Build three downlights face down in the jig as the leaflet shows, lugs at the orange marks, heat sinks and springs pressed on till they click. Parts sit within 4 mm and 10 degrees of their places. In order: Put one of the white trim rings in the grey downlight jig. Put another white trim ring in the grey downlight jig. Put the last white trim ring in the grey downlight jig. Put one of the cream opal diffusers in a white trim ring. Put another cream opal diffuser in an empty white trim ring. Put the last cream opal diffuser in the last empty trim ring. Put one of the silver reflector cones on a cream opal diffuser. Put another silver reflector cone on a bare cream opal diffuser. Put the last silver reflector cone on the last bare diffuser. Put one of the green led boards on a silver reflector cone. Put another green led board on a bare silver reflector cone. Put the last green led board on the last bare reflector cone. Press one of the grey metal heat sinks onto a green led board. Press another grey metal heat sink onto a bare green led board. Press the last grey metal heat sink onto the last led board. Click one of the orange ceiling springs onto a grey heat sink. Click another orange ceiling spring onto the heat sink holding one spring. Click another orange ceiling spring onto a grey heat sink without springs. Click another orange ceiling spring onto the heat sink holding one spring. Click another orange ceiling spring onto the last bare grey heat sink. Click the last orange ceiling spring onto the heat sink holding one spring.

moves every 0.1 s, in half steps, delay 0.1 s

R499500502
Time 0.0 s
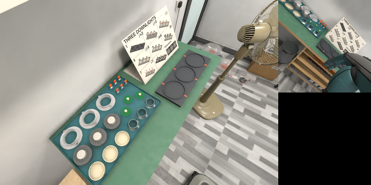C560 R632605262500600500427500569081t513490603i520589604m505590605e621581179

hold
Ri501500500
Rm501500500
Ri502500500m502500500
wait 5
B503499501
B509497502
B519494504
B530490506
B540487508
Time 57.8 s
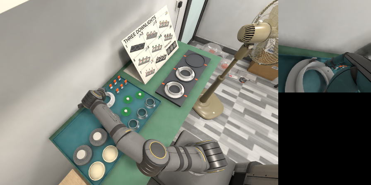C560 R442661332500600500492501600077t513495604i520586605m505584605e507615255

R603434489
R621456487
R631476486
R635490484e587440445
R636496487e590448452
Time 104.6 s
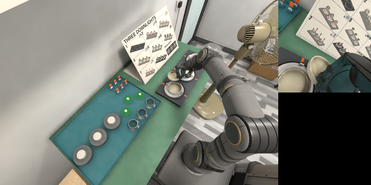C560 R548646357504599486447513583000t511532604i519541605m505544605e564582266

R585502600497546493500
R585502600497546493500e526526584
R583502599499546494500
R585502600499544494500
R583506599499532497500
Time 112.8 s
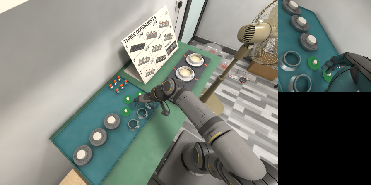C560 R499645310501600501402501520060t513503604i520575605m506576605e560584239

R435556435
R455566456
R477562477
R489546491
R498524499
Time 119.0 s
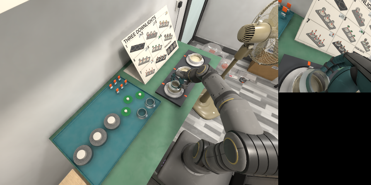C560 R545652350488599495459500591044t513511604i520568605m505568605e560581256

hold
hold
hold
R500504500499500502500
R501508498499502504500t500517498
R501512498
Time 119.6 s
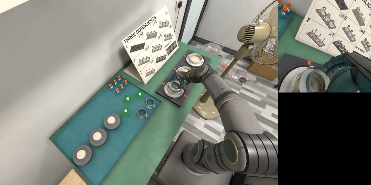C560 R545653350488599495459500591044t513511604i520568605m505568605e560581256

R501512498
R500514500
R499514502
R499514502
R499512502
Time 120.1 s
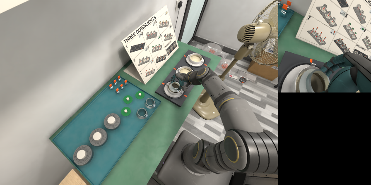C560 R545656350487599495460499592044t512511605i520568605m505568605e560581257

R499512502
R501512503
R502512501502498497500
R500512500504498491500
R496510499507500486500
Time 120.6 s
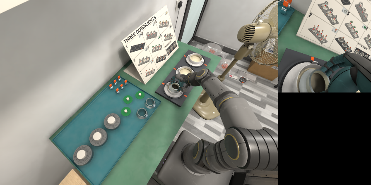C560 R545658350487599495460499592044t512511605i520568605m505568605e561581258

R491508499508500481500
R491504499508500484500
R496502499
hold
hold
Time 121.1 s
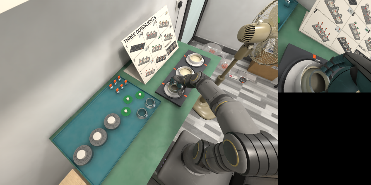C560 R544660350498600500459499591044t512511605i520568605m505568605e560581256

hold
hold
R500500500
hold
Rt502518497i500491499
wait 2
Rt501511499i499495500m500495500
Rt500502500i499499500m500499500
Rt500499500i499501500m500501500
Rt500498500i500501500m500501500
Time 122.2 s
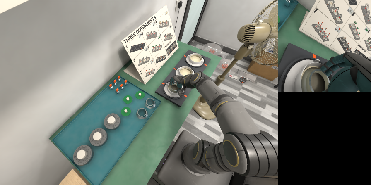C560 R545660350498600500459499591045t512511605i520569606m505568605e559581255

Rt500498500i500502500m500502500
Rt500497500i500503500m500502500
Rm500502500
Rt500497500i500501500
Rm500502500
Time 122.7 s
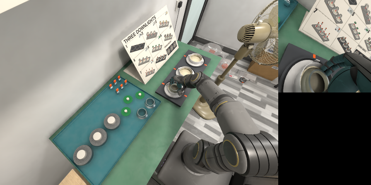C560 R545660350498600500459499591050t512509605i520572606m505570605e559581255

R500498500t500496500
R500494500
R500486500t500496500m500502500
R497480501t500496500
R496478499
R492478494t500501500m500499500
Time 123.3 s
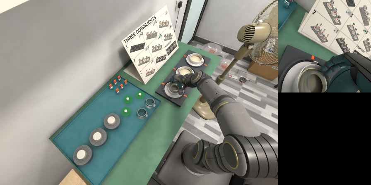C560 R545658349498600501459499591055t512505605i520572606m505572605e559582254

R482474488m500499500e482504476
R469472477498494499500e479506470
R454476467498480499500t501502500
R447482460500466500500
R441488456500458500500
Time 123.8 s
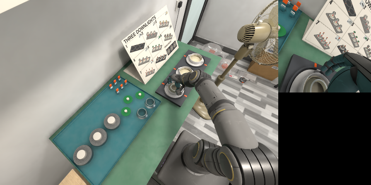C560 R539652345499600500454499589053t512506605i520572606m505572605e556582249

R441492456500456500500
R439496455498456499500
R439498455500456500500
R440500453500456500500
R440500453500454500500
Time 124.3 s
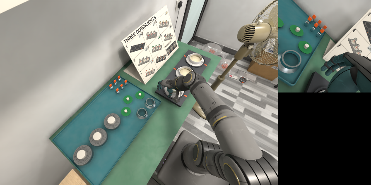C560 R526651335499600500428499569052t513507605i520572606m505572605e557583245

R439500455498454499500
R439500455497454501500e504498505
R439500455499456502500
R439500455500456500500
R439498455500456500500
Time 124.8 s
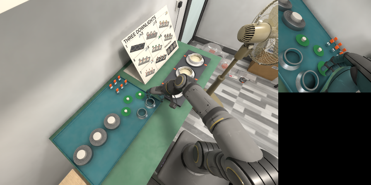C560 R513651325499600500409500541052t513507605i520572606m505572605e559583245

R441500456498456499500
R439502457500460500500
R443510460500468500500
R451518465
R464524474499492502500
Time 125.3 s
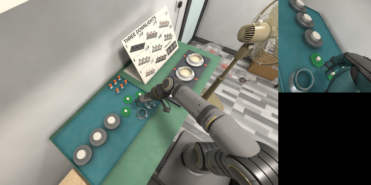C560 R500652315500600500401500513052t513507605i520572606m505572605e560582248

R481524485
R492518494
R497510501
R499504502
hold
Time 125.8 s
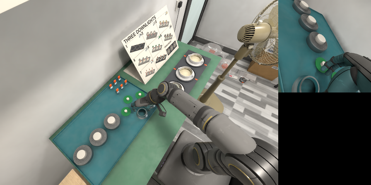C560 R496656312500600499401500511052t513507605i520572606m505572605e560582250

hold
R501508503t500496500i500504500m500504500
R501518503
R499530504501500498500
R499534504
R501536503
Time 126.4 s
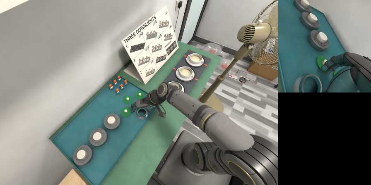C560 R496659313500600500401500511059t513504605i520575606m505575605e560582251

R501532503
R501526503
R499518502
hold
R500504500
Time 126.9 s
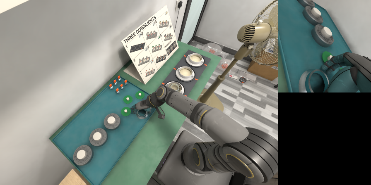C560 R496665313500600500401500511060t513503605i520576606m505575605e560582255

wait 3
Rt500502500i500498500m500497500
Rt500504500i500496500m500495500
hold
Rt500504500i500496500m500495500
Rt500504500i500496500m500495500
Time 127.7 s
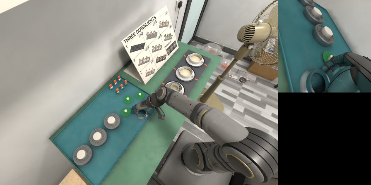C560 R496665313500600500401500511054t513506605i520573606m505571605e560581255

Ri500496500m500495500
Rt500504500i500495500m500495500
Rt500499500i500495500m501500500
Ri500498500m500501500
Rt500506499m500497499
Rt500514499i499496500m500493499
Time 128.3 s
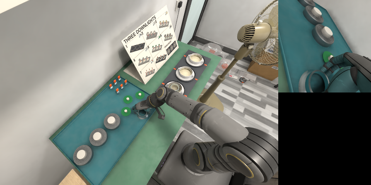C560 R496665313500600500401500511048t513507605i520567606m506568606e560581255

Rt501518498i499493499m500491498
R499498502i499492499
R499488502t501517498i499490499m500490498
R501474503
R502452504t501518498
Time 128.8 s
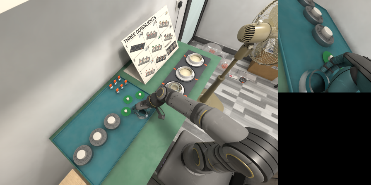C560 R496665313500600500401500511045t513509605i520567606m505566605e560582255

R507434507500502500500e497504462
R522422517499514502500
R543424533497528501500
R567446551496540502500
R581470566496546502500
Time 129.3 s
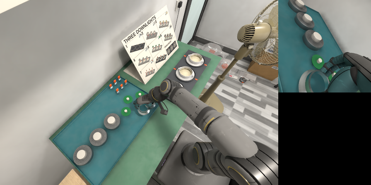C560 R499653314500600500401500515044t513509605i520566606m505566605e560582247

R586492576495548504500
R586498581496548502500
R585500582496548502500
R583500584496546502500
R583502584496546502500
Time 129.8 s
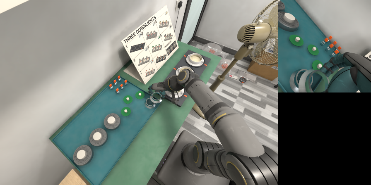C560 R516648329497600497412498547044t513509605i520566606m505566605e559582247

R582500586496546502500
R582500586496548502500
R582500586498548503500
R581500585498548503500
R581500585498548503500
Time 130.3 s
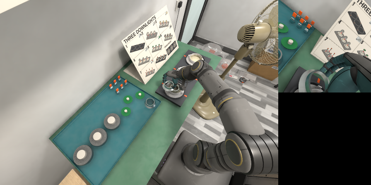C560 R536648349493600495436499577044t513509605i520566606m506566605e561581257

R581500585496548502500
R581502585497546501500
R581504585499542502500
R579508584499534502500
R570514575e535516564
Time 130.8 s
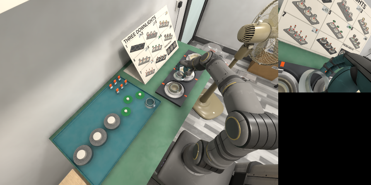C560 R553648367489599496467500594044t513509605i520566606m506566605e566582270

R559520563500510500500
R541522544
R522520524
R509514511
hold
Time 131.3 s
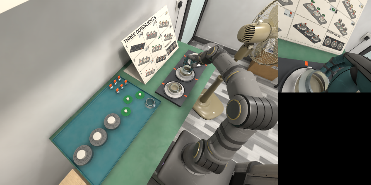C560 R565652379488599496476501597044t513509605i520566606m506566605e572586281

hold
hold
hold
R497502501
R497506501
R499510502499500502500
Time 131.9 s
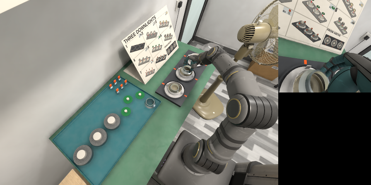C560 R566653380488599497476500597044t513509605i520566606m506566605e572586282

R499512502
R500512500
R498512499
R498512499
R499512502
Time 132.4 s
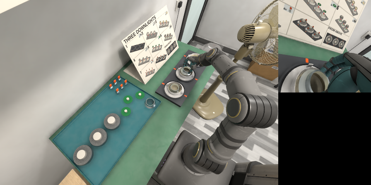C560 R566656380487599496476500597044t513509605i520566606m506566605e573586282

R501512503
R502512501
R502512501501500498500
R498512499503500492500
R496510499504500486500
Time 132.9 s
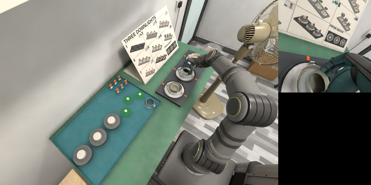C560 R566658380487599496476500597044t513509605i520566606m506566605e573587283

R491506499506500480500
R494504498505500482500
R496504499
hold
R500502500
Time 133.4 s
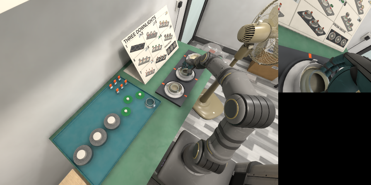C560 R566660380498600500476500597044t513509605i520566606m506566605e571586282

hold
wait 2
Rt501509499i500496499m500495499
R500498500t501500500i500499500m500499500
Rt500499500i500501500m500501500
Rt500499500i500502500m500502500
